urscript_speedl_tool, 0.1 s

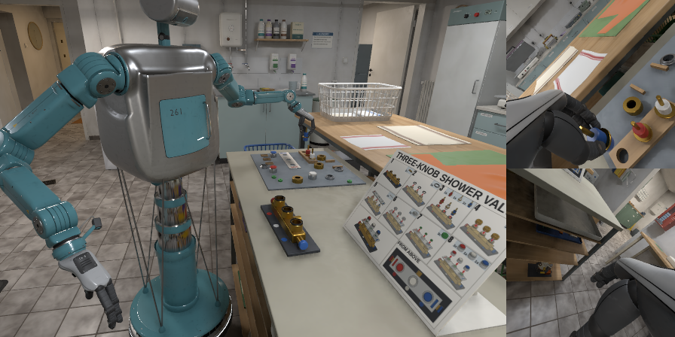R -337 539 526, 0 100 0, 80 0 -60, 96, tips 15 -12 123, 21 106 124, 4 106 125. L 290 405 1598, 0 100 0, -100 0 -9, 17, tips 15 -31 124, 24 -63 125, 7 -63 125. Base. Camera 1337, 0 36 93, 100 -1 0

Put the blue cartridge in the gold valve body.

speedl(in_tool([0.000, 0.000, 0.000, 0.00, 0.00, 0.00]), a=5) # right
rq_move(0) # right
set_thumb([0.000, 0.000, 0.000]) # right
set_index([0.000, 0.000, 0.000]) # right
set_middle([0.000, 0.000, 0.000]) # right
speedl(in_tool([0.213, -0.004, -0.038, 0.01, -0.01, 0.14]), a=5) # left
rq_move(250) # left
set_thumb([0.000, 0.000, 0.000]) # left
set_index([0.000, 0.000, 0.000]) # left
set_middle([0.000, 0.000, 0.000]) # left
set_base([0.000, 0.000, 0.00])
